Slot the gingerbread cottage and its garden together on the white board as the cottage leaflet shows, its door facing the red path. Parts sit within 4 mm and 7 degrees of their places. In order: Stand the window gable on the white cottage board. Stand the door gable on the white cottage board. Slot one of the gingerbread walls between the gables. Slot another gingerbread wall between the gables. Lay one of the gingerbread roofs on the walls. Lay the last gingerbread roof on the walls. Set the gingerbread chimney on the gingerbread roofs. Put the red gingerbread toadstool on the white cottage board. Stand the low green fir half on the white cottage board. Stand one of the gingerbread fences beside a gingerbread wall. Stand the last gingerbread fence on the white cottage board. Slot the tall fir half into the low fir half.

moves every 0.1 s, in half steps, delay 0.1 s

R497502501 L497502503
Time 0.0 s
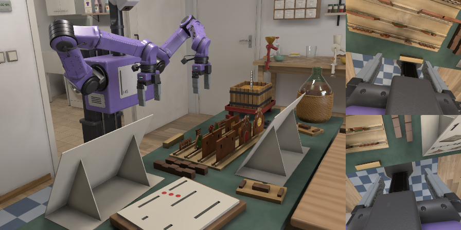C517 R473585586499600500444499417094e400510545 L532585634500600500443500418094e519511718

R497494501 L497494503
R497482501e520486496 L497482501e512486477
R497466501e520470496 L497466501e512468477
R497458503e523458495 L497458501e514458475
R497464503e523466495 L497464503e514466477
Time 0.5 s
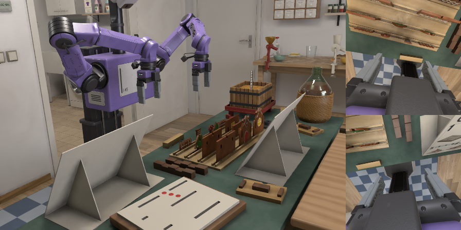C517 R473581586499600500444499417094e400507545 L532581634500600500443500418094e519508718

Le512482477
hold
hold
hold
B500500505
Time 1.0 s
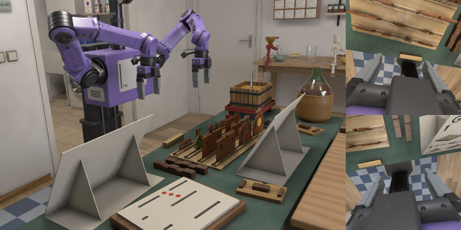C517 R473577586499600500444499417094e400502545 L532578634500600500443500418094e519503718

B500500515
B500500523
B500500520
hold
B500500502
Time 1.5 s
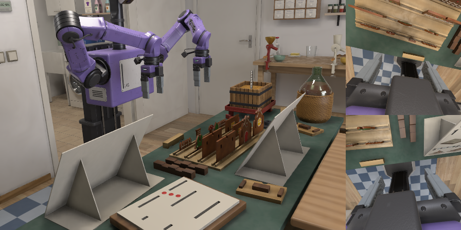C517 R477577589499600500448499414094e406502544 L533578640500600500448500415094e516503723

B500500502
B500500504
B500500506
B500500508
B500500510
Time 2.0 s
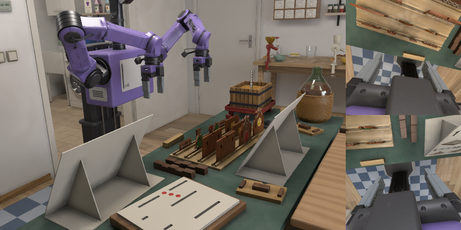C517 R478577590499600500449499414094e408502544 L533577642500600500449500414094e515503725

B500500511
B500500513
B500500514
B500500515
B500500515
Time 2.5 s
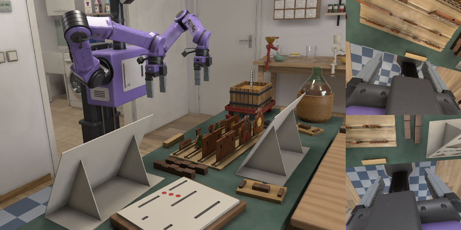C517 R481577592499600500453499411094e413502544 L534577647500600500453500412094e512503729

B500500516
B500500517
B500500518
B500500518
B500500518
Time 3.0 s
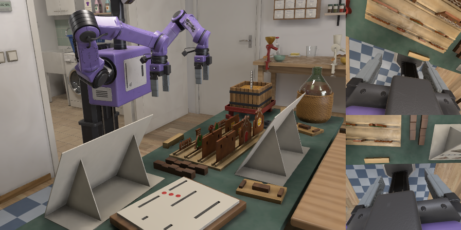C517 R485577596499600500459499409094e420502543 L535577654500600500459500409094e508503734

B500500518
B500500517
B500500517
B500500516
B500500516
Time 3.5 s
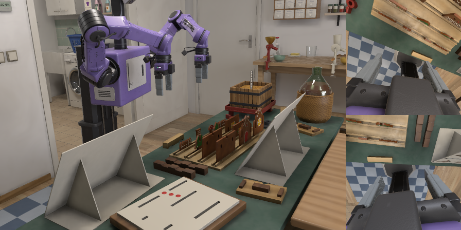C517 R489577601499600500465499406094e427502544 L535577661500600500465500406094e503503740

B500500515
B500500514
B500500513
B500500511
B500500510
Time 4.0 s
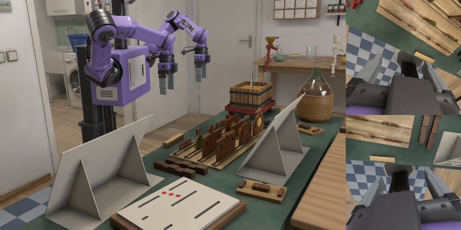C517 R492577605499600499470499405094e434502544 L534577668500600500470500405094e498503744

B500500508
B500500507
B500500505
B500500504
hold
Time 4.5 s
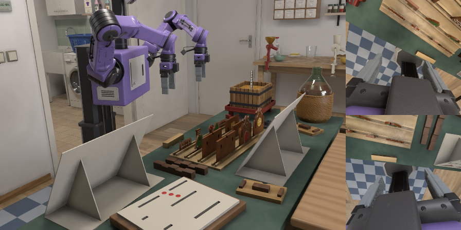C517 R493577606499600499473499404094e437502545 L534577671500600500472500404094e495503746

hold
hold
B500500501
B500500502
B500500503
B500500503
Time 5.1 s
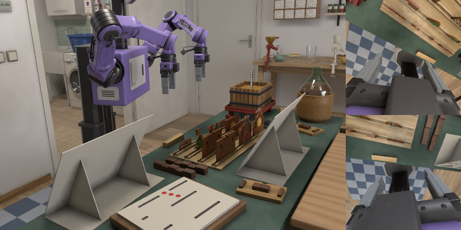C517 R493577607499600499473499404094e438502545 L534577671500600500473500404094e495503747

B500500504
B500500504
B500500505
B500500505
B500500506
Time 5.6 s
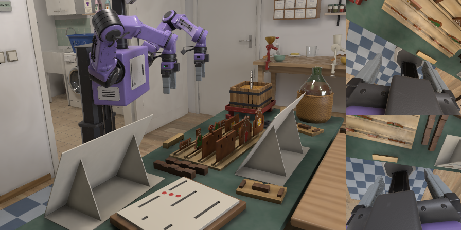C517 R494577608499600499475499403094e439502545 L534577673500600500474500403094e494503748

B500500506
B500500507
B500500507
B500501508
B500501508
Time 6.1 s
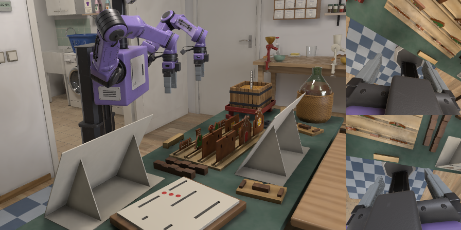C517 R495577610499600499477499403094e442502545 L533577676500600500477500403094e491503750

B500501508
B500501508
B500501508
B500501508
B499501508
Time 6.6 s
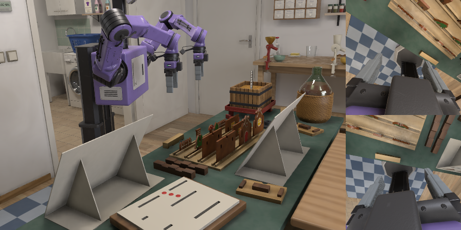C517 R497577612499600499480499402094e446502546 L533577679500600500480500402094e489503752

B499501509
B500501509
B500500509
B499500508
B499500508
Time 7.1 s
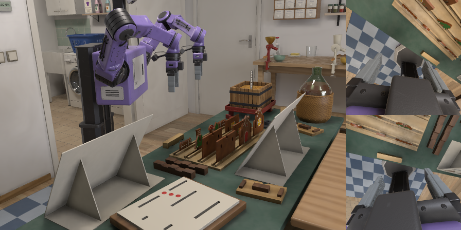C517 R499577615499600499484499401094e450502547 L532577683500600500483500401094e485503754

B500500509
B500500509
B499500508
B499500507
B500500508
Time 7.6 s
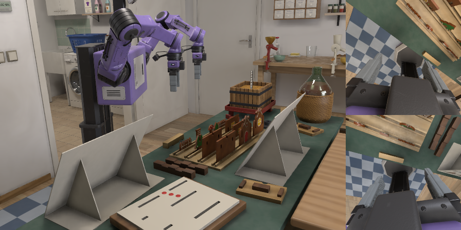C517 R500577618499600499487499401094e453502548 L531578687500600500486500401094e482503756

B500500507
B499500507
B499500506
B500500507
B500500506
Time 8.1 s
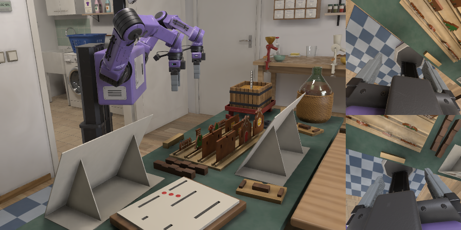C517 R501577620499600499490499401094e456502549 L530577690500600500489500401094e479503758

B499500505
B499500505
B499500506
B499500507
B499500507
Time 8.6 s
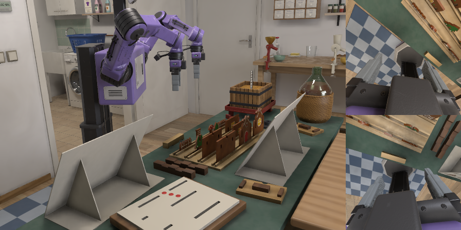C517 R502577621499600499491499400094e458502550 L530577691500600500490500400094e478503759

B499500506
B499500505
hold
B500500503
hold
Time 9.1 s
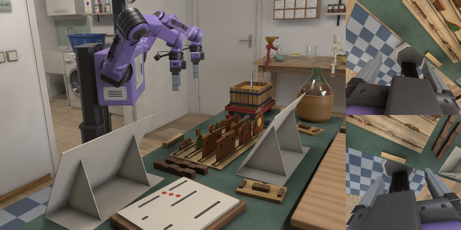C517 R502577621499600500492500400094e460501552 L529577692500600500492500400094e476504761

hold
B500500502
B500500505
B500500508
B500500511
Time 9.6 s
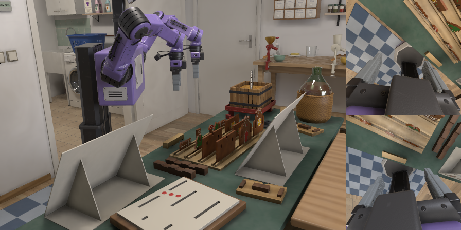C517 R502577622499600499493499400094e462501554 L529577693500600500493500400094e475505763

B501500514
B501500515
L498504518 B501500515
B501500516
B501500517
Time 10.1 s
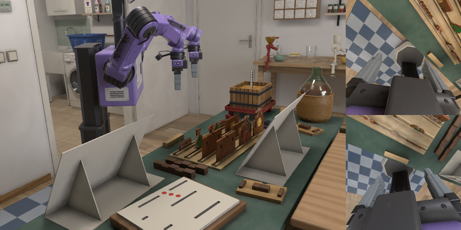C517 R504577625499600500498500400094e468500558 L527577697500600500497500400094e468506767

B501500516
L499502516 B501500515
B500500514
B500500514
B501500513
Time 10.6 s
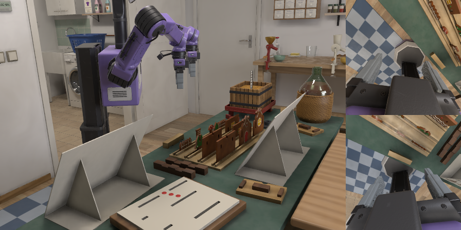C517 R506578632499600499505499400094e475499563 L524578705500600500504500400094e461507771

B501500511
L498500512 B500500508
B500501506
B500501504
B500501504
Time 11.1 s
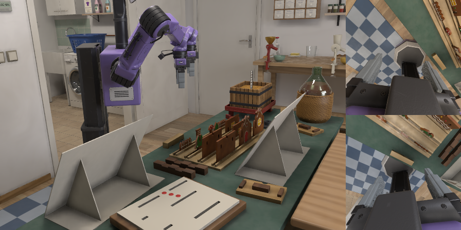C517 R507577635499600499508499400094e479499565 L522577709500600500507500400094e457507773

B500501513
B500501529
L498500514 B500501541
B500501541
L495500515 B500501528
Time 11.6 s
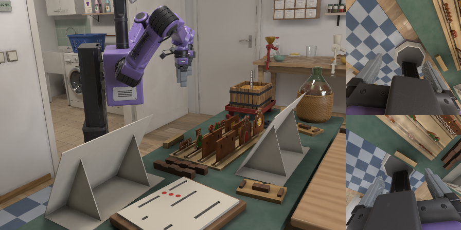C517 R508578643499600499517499402094e486499570 L518577718500600500516500401094e448507775

hold
L496500505
hold
hold
hold
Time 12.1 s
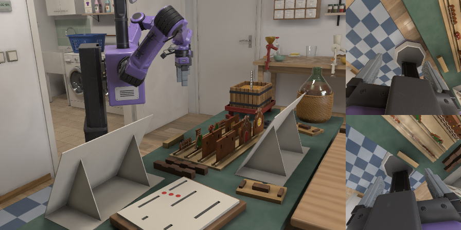C517 R509578645499600499521499402094e490499573 L516577721500600500520500402094e442507776

hold
hold
hold
R504506499499508502460 L496502501500500500500 B500500500
R516510501499516502460
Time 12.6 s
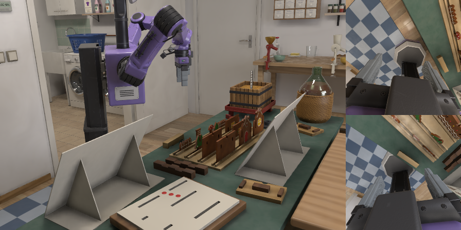C517 R509578645499600499520499402089e490499573 L515577721500600500520500402094e442507776

R533512502499526504460
R547512503499536504463 L495502509
R556512501501542504500
R561512501501544504500e520534471
R561512501501544504500e522536471
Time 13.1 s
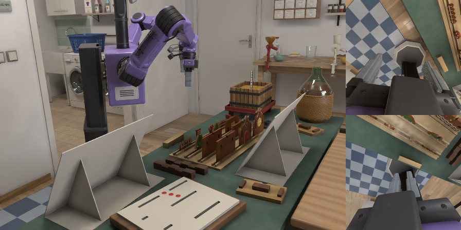C517 R517580645495600499497499400017e491499575 L515578720500600499519499402094e443507776

R561514501501546504500e524534476
R561514501501546504500
R562514503503546505500
R562514503503544505500
R562514503503544503500
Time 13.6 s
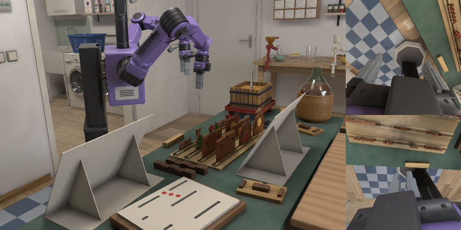C517 R530583644491600502467499406017e495501577 L515578720500600499519499402094e443507776

R563514501503544503500e528534486
R560514503503546503500e530536486
R563512501503546503500e529536488
R562514503503546503500e530536493
R562514503504544501500
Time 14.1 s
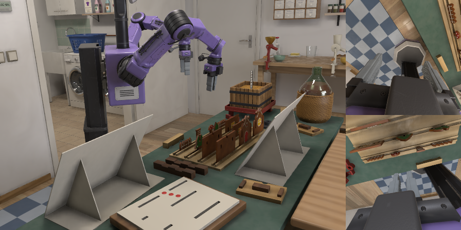C517 R545587644489599508434499425017e499503580 L515578720500600499519499402094e443507776

R562514503506544502500
R562512503506546502500
R562514503506546502500
R562514503506546502500
R562514503506544502500e537546497
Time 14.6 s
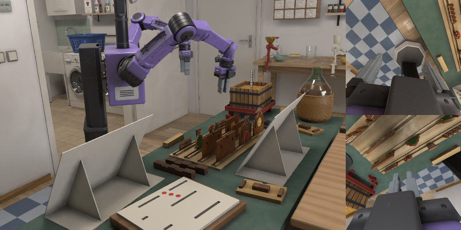C517 R559590644490598515413499451017e503506585 L515578720500600499519499402094e443507776

R562514503506544502500e537548497
R562514503506544500500e536550499
R563514501506546500500e535548503
R562514503506546500500e534550505
R562514503504546499500e535552507
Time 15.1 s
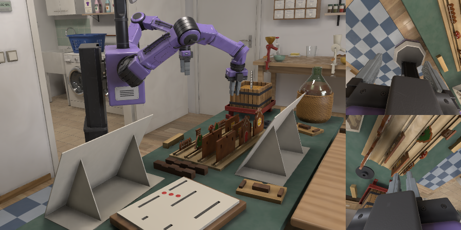C517 R574593643495597522401499484017e507510588 L515578720500600499519499402094e443507776

R562514503505546497500
R560514503505544497500
R560512503507544498500
R560514503507544498500
R559516505505546497500
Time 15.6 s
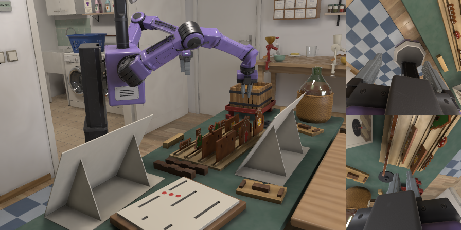C517 R588596643503596526402499518017e511514593 L515578720500600499519499402094e443507776

R555524505505546497500
R549534512506546496500
R537548514506542496500
R527558519504540495500
R515556519503532497500
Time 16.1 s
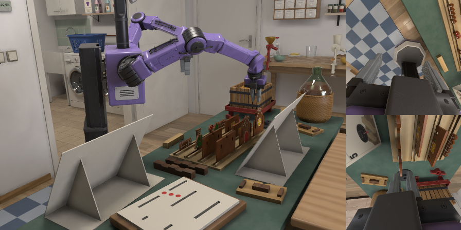C517 R600602644513595527412499547017e515520600 L515578720500600499519499402094e443507776

R506544519503524497500
R499526515
hold
hold
hold
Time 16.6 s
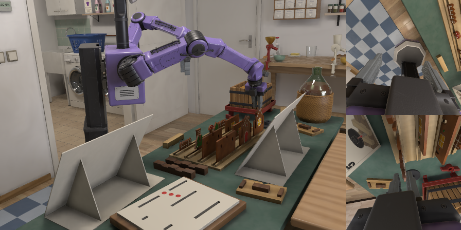C517 R603611646519595526421499561017e517524604 L515578720500600499519499402094e443507776

hold
hold
hold
R489498507
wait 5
R492500506e513534506
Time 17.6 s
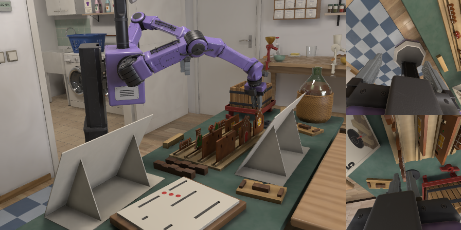C517 R603611646519595526420499561017e516523604 L515578720500600499519499402094e443507776

Re511530518
R493498508e511530525
Re512534514
hold
hold
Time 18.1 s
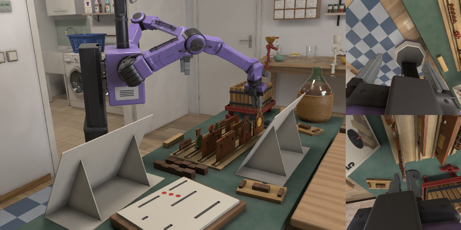C517 R603611646519595526420499561017e515521611 L515578720500600499519499402094e443507776

hold
hold
hold
R493500508
R498508512
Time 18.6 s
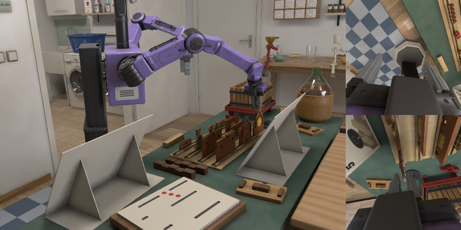C517 R603611646519595526420499561017e515521612 L515578720500600499519499402094e443507776

R505516518
R506526519
R505530518
R499532516
R496526513501500498500
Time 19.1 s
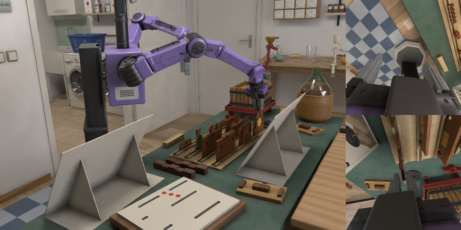C517 R605615649519595526420499561017e516526614 L515578720500600499519499402094e443507776

R494516511
hold
hold
hold
R492498506500500500491
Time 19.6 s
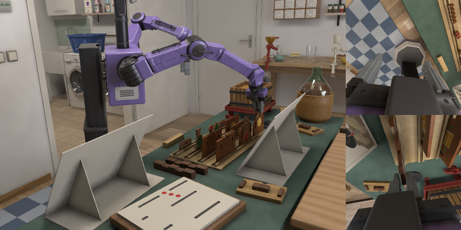C517 R605618649519595526421500561017e517529615 L515578720500600499519499402094e443507776

hold
hold
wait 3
R490482505
R490464505
R492444506
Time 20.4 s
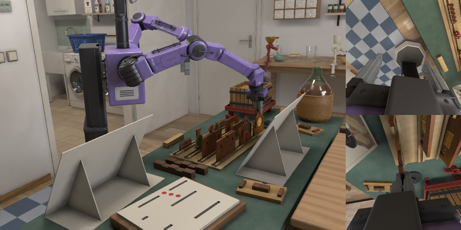C517 R605618649519595526421500561008e517529615 L515578720500600499519499402094e443507776

R491430508
R491406508
R489384507
R488370505
R485364499500500500500
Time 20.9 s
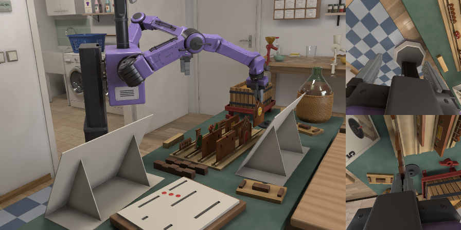C517 R606601649520595526421500561008e514520614 L515578720500600499519499402094e443507776

R478368482
R471380461
R456410429500502500500e488470420
R445442404
R438478387
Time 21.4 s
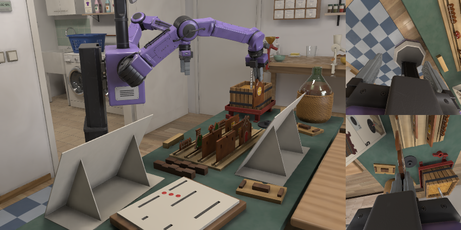C517 R602575643520595525421500561008e506507609 L515578720500600499519499402094e443507776

R435502382500502500500
R436518380
R433522382
R433524382499502502500
R433524382
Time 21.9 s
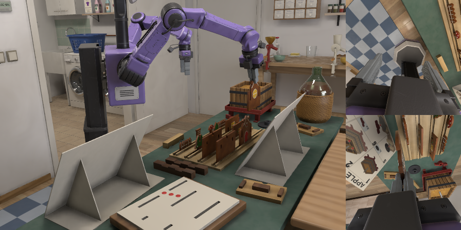C517 R590574616521594525422501563008e493495590 L515578720500600499519499402094e443507776

R433524382e487528399
R434524380499502502500
R433524382
R436524380
R435524382500502500500
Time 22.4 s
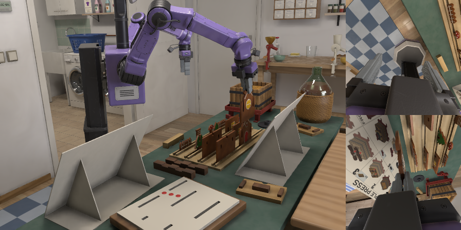C517 R577578589521594525423500564008e481493573 L515578720500600499519499402094e443507776

R436524380497502501500e501530452
R435524382499502502500e516518482
R435524382e534514500
R439514383e535520495
R440510382499502497500e538530479
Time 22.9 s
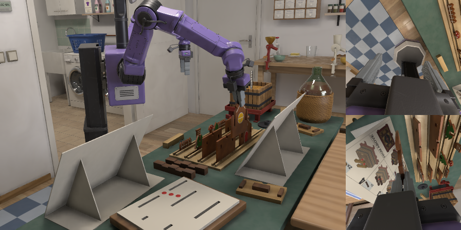C517 R563585562520595525425499566008e472492568 L515578720500600499519499402094e443507776

R438512381e541538465
R438514381e543546451
R440516382e546554441
R437518383498502499500e545564433
R436524387e553570433
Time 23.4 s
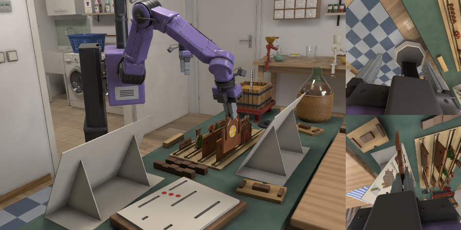C517 R551588535522594525425500567008e471492567 L515578720500600499519499402094e443507776

R433528388499502502500e567576437
R431530389e579584439
R432532392501500504500e580596434
R431534396503502503500e577610426
R429536401505502504500e559622414
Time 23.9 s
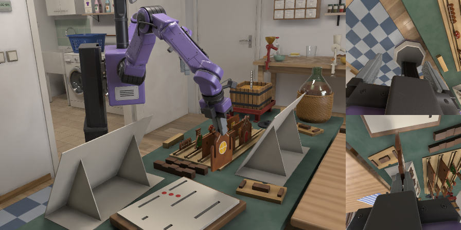C517 R538593508523594524427500568008e476498561 L515578720500600499519499402094e443507776

R427540407
R427548415507500504500
R433564434509500505500
R436580456510500508500
R447586487508502509500
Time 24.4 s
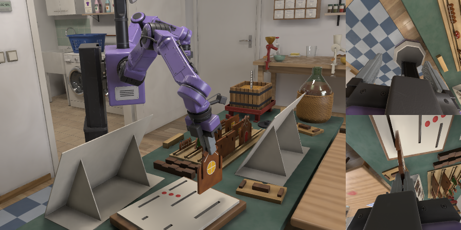C517 R525599482522594525427499569008e479513548 L515578720500600499519499402094e443507776

R460580514
R473562538
hold
hold
hold
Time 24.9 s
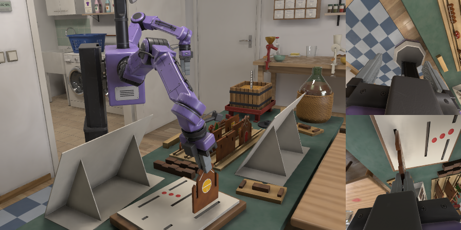C517 R522608474523594524428499570008e478523541 L515578720500600499519499402094e443507776

hold
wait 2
R469532551
hold
hold
R467534550
